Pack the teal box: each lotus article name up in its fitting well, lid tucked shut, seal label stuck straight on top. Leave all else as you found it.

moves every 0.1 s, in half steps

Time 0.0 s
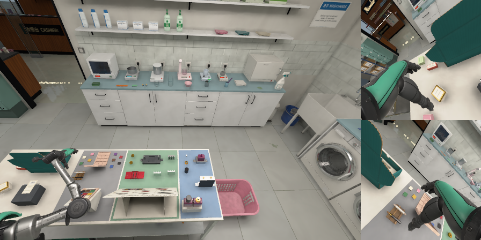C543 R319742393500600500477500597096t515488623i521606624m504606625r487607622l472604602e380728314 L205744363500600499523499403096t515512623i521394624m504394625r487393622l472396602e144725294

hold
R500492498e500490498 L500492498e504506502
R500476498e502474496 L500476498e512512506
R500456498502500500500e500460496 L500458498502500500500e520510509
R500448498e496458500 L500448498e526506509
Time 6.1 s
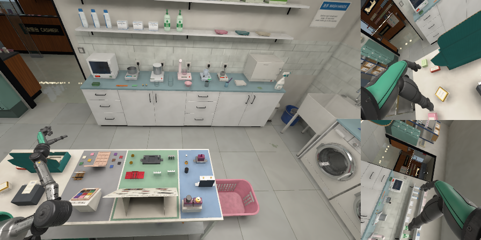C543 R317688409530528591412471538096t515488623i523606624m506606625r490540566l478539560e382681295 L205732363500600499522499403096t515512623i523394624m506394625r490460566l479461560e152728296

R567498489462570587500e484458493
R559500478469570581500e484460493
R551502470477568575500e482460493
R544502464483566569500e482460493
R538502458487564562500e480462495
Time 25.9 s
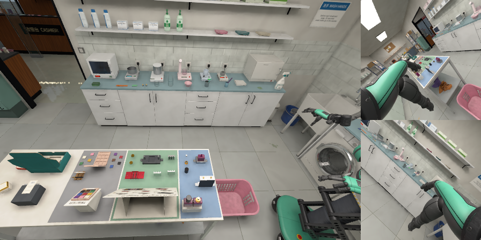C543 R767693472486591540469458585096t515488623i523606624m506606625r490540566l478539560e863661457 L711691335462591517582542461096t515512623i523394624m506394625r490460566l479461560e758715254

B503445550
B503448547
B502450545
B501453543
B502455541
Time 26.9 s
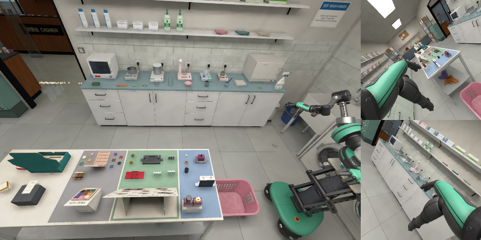C543 R741693490476591534447458574096t515488623i523606624m506606625r490540566l478539560e837661503 L725691343459591506590542485096t515512623i523394624m506394625r490460566l479461560e793715278

B500474523
B500478520
B500481517
B501485514
B500488510
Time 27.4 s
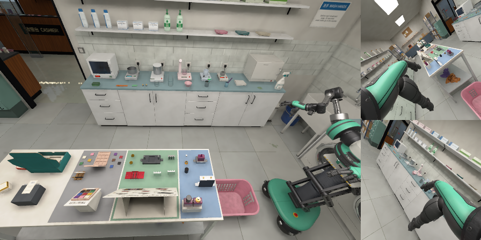C543 R735693494473591533443458570096t515488623i523606624m506606625r490540566l478539560e829661513 L728691346459591504590542491096t515512623i523394624m506394625r490460566l479461560e800715286

B500492507
hold
B501497501
B500491500
B500481500
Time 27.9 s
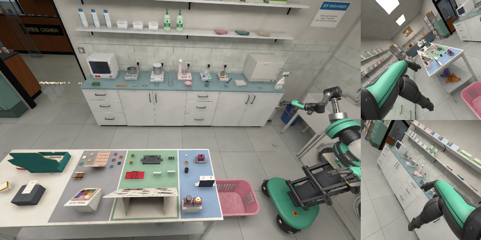C543 R733692494473591533442458569096t515488623i523606624m506606625r490540566l478539560e827661516 L728692346459591504591542492096t515512623i523394624m506394625r490460566l479461560e802715288

B501471500
B502461500
B502453500
B501447500
B502443500
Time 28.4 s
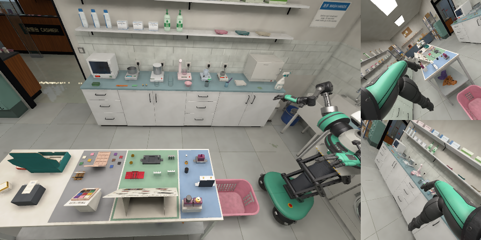C543 R730693517473591532442458570096t515488623i523606624m506606625r490540566l478539560e825661536 L726692369459591503591542492096t515512623i523394624m506394625r490460566l479461560e799715308

B502440500
B502439500
B502439500
B502441500
B502446500
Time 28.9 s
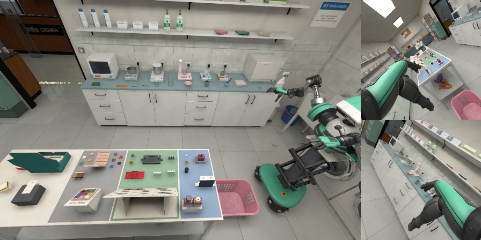C543 R727693548473591532442458570096t515488623i523606624m506606625r490540566l478539560e821661566 L722691400459591503591542492096t515512623i523394624m506394625r490460566l479461560e796715338

B502452500
B502460500
B501468500
B501478500
B500487500
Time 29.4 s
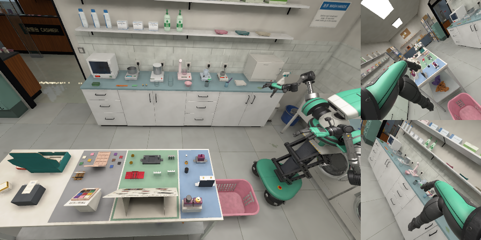C543 R725693565473591532442458570096t515488623i523606624m506606625r490540566l478539560e819661584 L720691416459591503591542492096t515512623i523394624m506394625r490460566l479461560e793715357

hold
hold
hold
hold
hold
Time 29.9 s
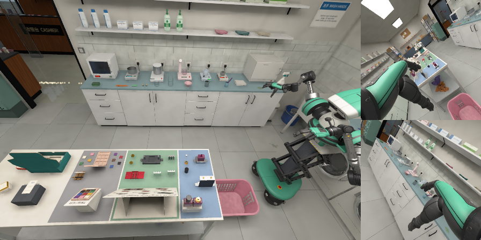C543 R725693564473591532442458570096t515488623i523606624m506606625r490540566l478539560e819661586 L720691416459591504591542492096t515512623i523394624m506394625r490460566l479461560e793715358

hold
hold
hold
hold
hold
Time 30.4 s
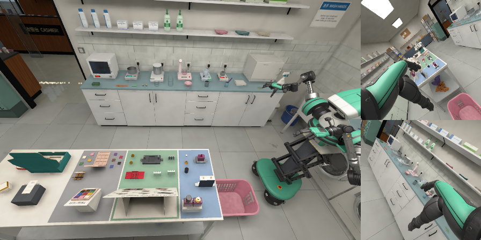C543 R725693564473591532442458570096t515488623i523606624m506606625r490540566l478539560e819661586 L720691416459591503591542492096t515512623i523394624m506394625r490460566l479461560e793715358

B500499500
B502494499
B504485499
B507474498
B509463497
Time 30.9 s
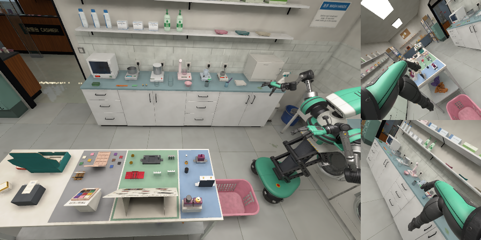C543 R723692570473590533442457570096t515488623i523606624m506606625r490540566l478539560e817661591 L718691422458591504590542492096t515512623i523394624m506394625r490460566l479461560e791715363

B512453496
B514445495
B517439495
B518434494
B518431494
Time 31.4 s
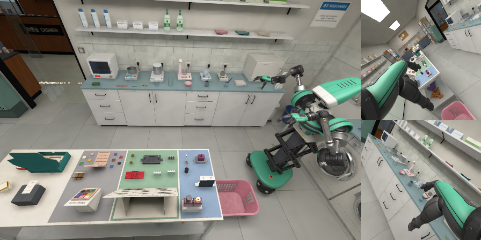C543 R714693602474591533444458571096t515488623i523606624m506606625r490540566l478539560e810661618 L706691454459591504590542490096t515512623i523394624m506394625r490460566l479461560e780715391

B518429494
B519429494
B519430494
B517434494
B515440495
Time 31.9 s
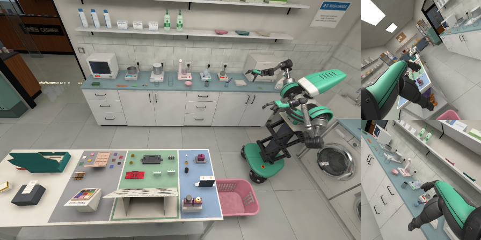C543 R705693639475591533445458572096t515488623i523606624m506606625r490540566l478539560e801661653 L694691491459591505590541488096t515512623i523394624m506394625r490460566l479461560e766715426

B514448496
B512456497
B509465497
B506476498
B504487499
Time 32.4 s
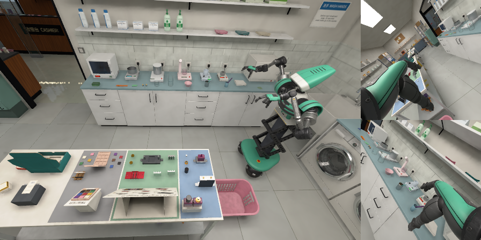C543 R701693658475591533446458573096t515488623i523606624m506606625r490540566l478539560e796661673 L688691511459591505590541487096t515512623i523394624m506394625r490460566l479461560e759715447

B503495499
B505498499
B510497500
B516494501
B522491500
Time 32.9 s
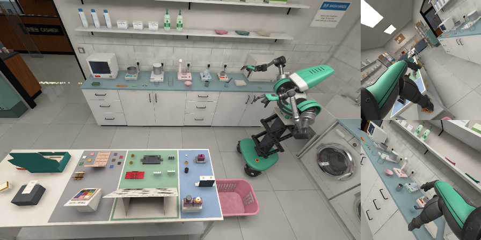C543 R697692659475591534446458573096t515488623i523606624m506606625r490540566l478539560e792661675 L684691511459591506590542487096t515512623i523394624m506394625r490460566l479461560e754715449

B527489500
B531487500
B535486500
B539484500
B542483500
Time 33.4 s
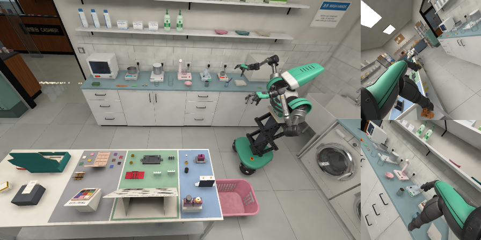C543 R679692665475591534446458573096t515488623i523606624m506606625r490540566l478539560e776661681 L667691518459591506590542487096t515512623i523394624m506394625r490460566l479461560e738715455

B544482500
B546481499
B547480499
B547480500
B546481500
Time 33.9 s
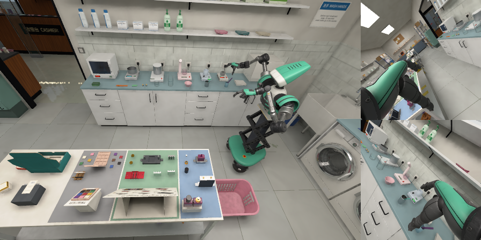C543 R655693675475591534446458573096t515488623i523606624m506606625r490540566l478539560e753661690 L643691527459591506590542487096t515512623i523394624m506394625r490460566l479461560e715715464

B545482500
B543483500
B540484500
B537485500
B533486500
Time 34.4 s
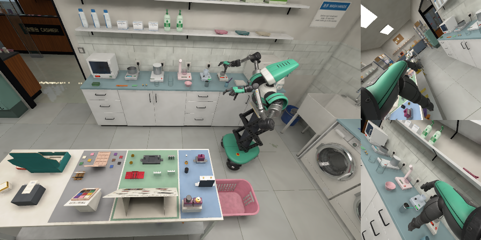C543 R635693682475591534446458573096t515488623i523606624m506606625r490540566l478539560e732661698 L622692535459591506590541487096t515512623i523394624m506394625r490460566l479461560e694715472

B528488500
B523490500
B518493500
B513495500
B507497500
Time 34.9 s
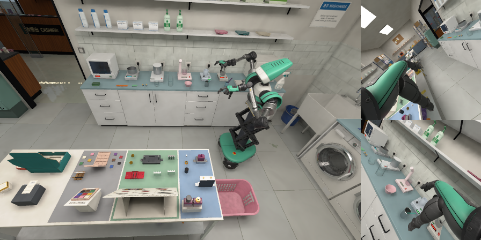C543 R625693686475591534446458573096t515488623i523606624m506606625r490540566l478539560e721661702 L612692539459591506590541487096t515512623i523394624m506394625r490460566l479461560e683715476

hold
B502500500
B503500500
B505500500
B506500500
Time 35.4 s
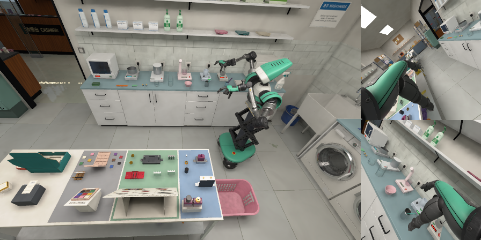C543 R624693686475591534446458573096t515488623i523606624m506606625r490540566l478539560e719661702 L611691539459591506590542487096t515512623i523394624m506394625r490460566l479461560e681715476

B509500499
B510500500
B512500500
B514500500
B516500500
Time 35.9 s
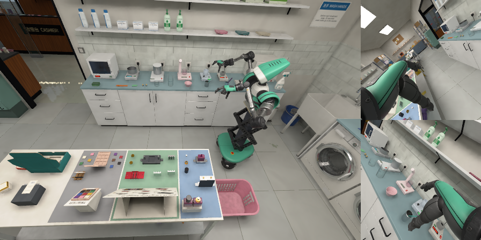C543 R618693686475591534446458573096t515488623i523606624m506606625r490540566l478539560e714661702 L605691538459591506590542487096t515512623i523394624m506394625r490460566l479461560e675715476

B517500500
B519500500
B521500500
B522500500
B523500500
